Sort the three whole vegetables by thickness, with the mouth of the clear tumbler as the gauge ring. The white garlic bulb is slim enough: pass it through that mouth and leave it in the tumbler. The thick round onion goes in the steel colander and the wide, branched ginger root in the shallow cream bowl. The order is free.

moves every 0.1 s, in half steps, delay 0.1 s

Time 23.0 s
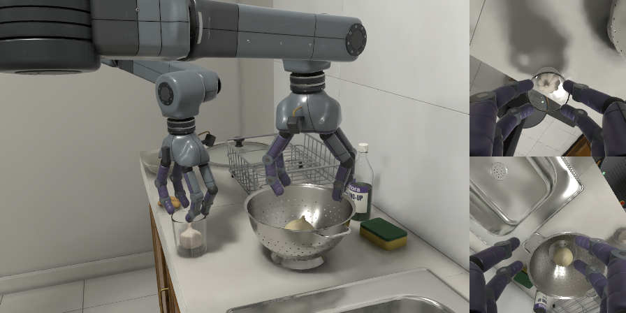C518 R533581448505600502409503540088t522446676i522553676m478553676r478447676e454505376 L471608485500600500572500431047t523533675i522467675m478467675r478533675e402521562

Lm500499501r500501501
hold
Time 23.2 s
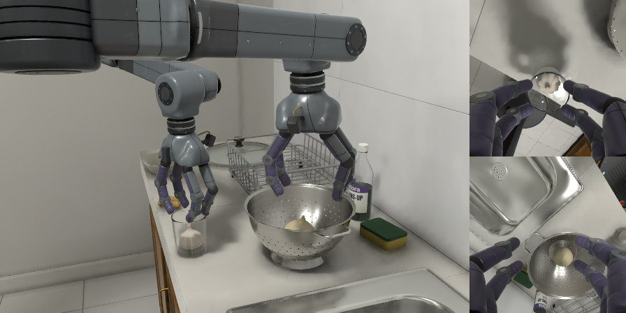C518 R533581448505600502409503540088t522446676i522553676m478553676r478447676e454505376 L471608485500600500572500431048t523533675i522466675m478466675r478533675e402521562

hold
L500486503500496500500t500505501i500495501m500495500r500505500
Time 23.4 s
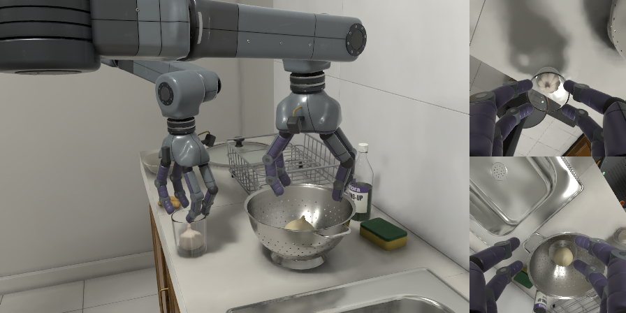C518 R533581448505600502409503540088t522446676i522553676m478553676r478447676e454505376 L471608485500600500572500431048t523534675i522466675m478466676r478534676e402521562

L499468512500488500500m500496500
L491468536500480500500t500512500i500488500m500488500r500512500
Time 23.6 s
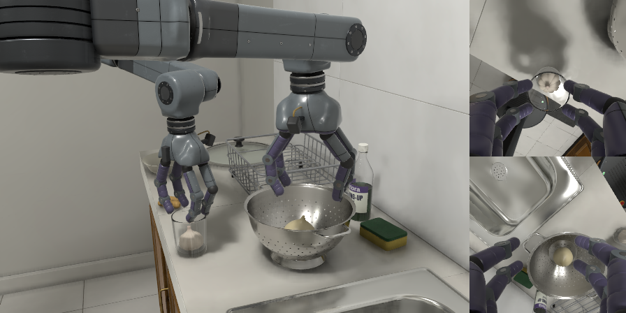C518 R533581448505600502409503540088t522446676i522553676m478553676r478447676e454505376 L471607486500600500573500432050t523535676i522465676m478465676r478535676e402520563

L483482564500474500500i500490500r500510500
L477496587499468502500i500492500
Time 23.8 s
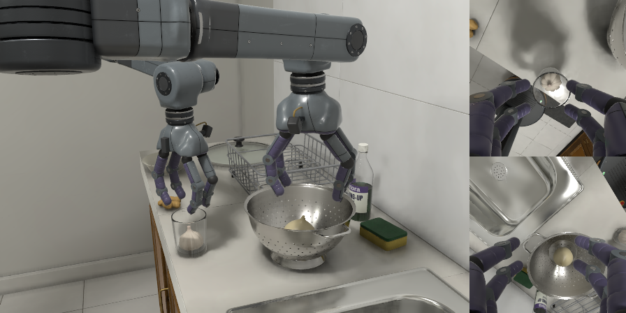C518 R533581447505600503409503540088t522446676i522553676m478553676r478447676e454505376 L469603489500600500578500437061t523541676i522460676m478460676r478540676e400518566

L472506601499466502500
L471512605499466502500
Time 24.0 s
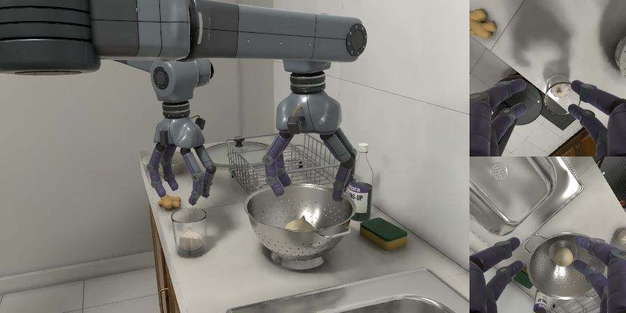C518 R533581447505600503409503540088t522446676i522553676m478553676r478447676e454505376 L467602498500600500585500447073t523547676i522454676m478454676r478546676e394518572

L472512603502468501500e428488552
L472512601502468501500e427488546
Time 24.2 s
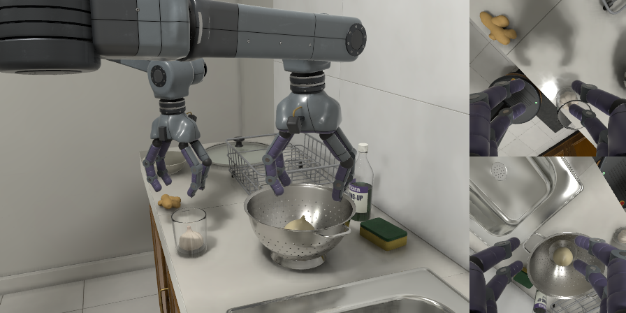C518 R533581448505600502409503540088t522446676i522553676m478553676r478447676e454505376 L463603510501600499591499459075t523547676i522453676m478453676r478547676e385518578

L472512601500466503500e425492542
L471520602500466503500e427494536
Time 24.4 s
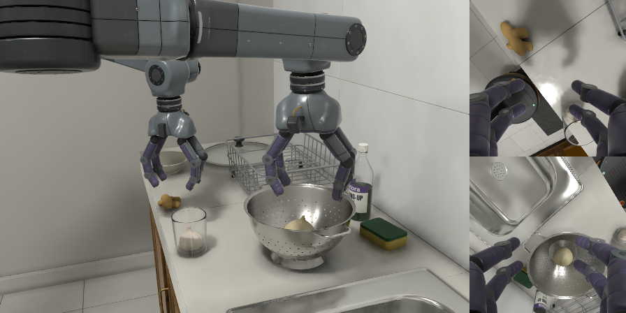C518 R533581448505600502409503540088t522446676i522553676m478553676r478447676e454505376 L460603521501600500595499470075t523547676i522453676m478453676r478547676e378516583

L474528597500468500500
L478542578500474500500
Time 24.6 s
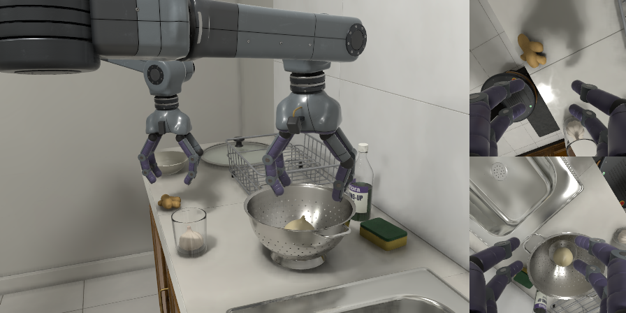C518 R533581447505600503409503540088t522446676i522553676m478553676r478447676e454505376 L456605532500600500599500483075t523547676i522453676m478453676r478547676e370516587

L485552558502480501500
L491548536502488501500
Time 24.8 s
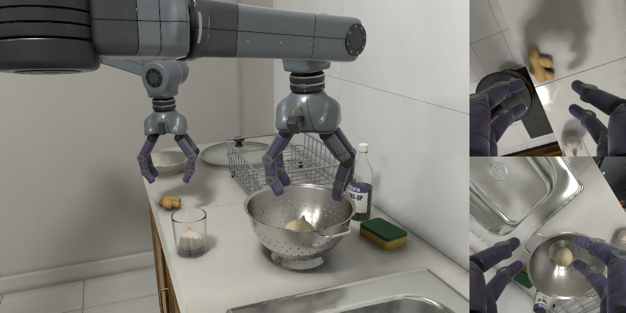C518 R533581448505600502409503540088t522446676i522553676m478553676r478447676e454505376 L453609541500600499600499494075t523547676i522453676m478453676r478547676e364517589

L499534519500494500500
L500518507
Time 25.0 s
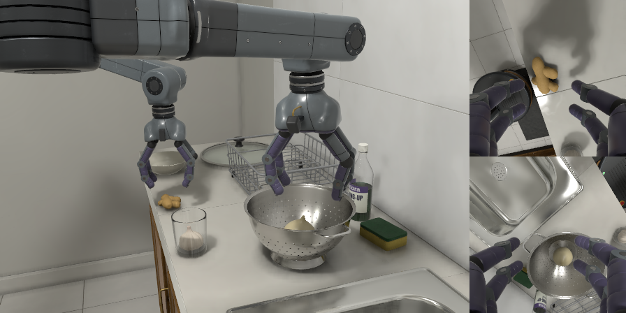C518 R533581448505600502409503540088t522446676i522553676m478553676r478447676e454505376 L452614546500600500600500499075t523547676i522453676m478453676r478547676e362518590

L500508503500498500500
L502502501
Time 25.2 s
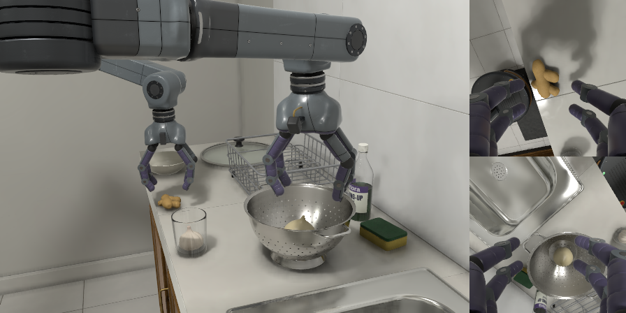C518 R533581448505600502409503540088t522446676i522553676m478553676r478447676e454505376 L452616547500600499600500500075t523547676i522453676m478453676r478547676e362519590

hold
hold
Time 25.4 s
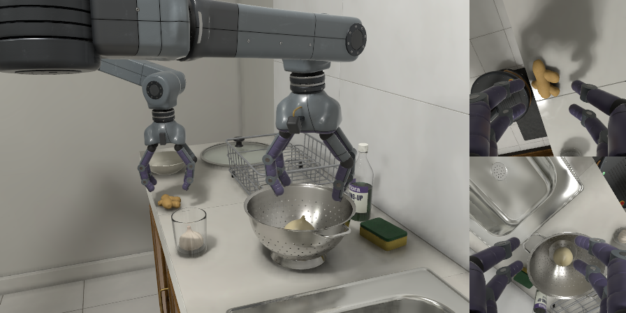C518 R533581448505600502409503540088t522446676i522553676m478553676r478447676e454505376 L451616547500600499600500501075t523547676i522453676m478453676r478547676e362519590

hold
L506502499
hold
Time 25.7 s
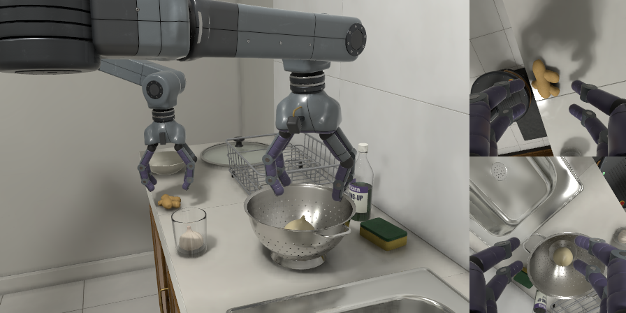C518 R533581448505600502409503540088t522446676i522553676m478553676r478447676e454505376 L452616547500600499600500501075t523547676i522453676m478453676r478547676e362519590

hold
L503504500
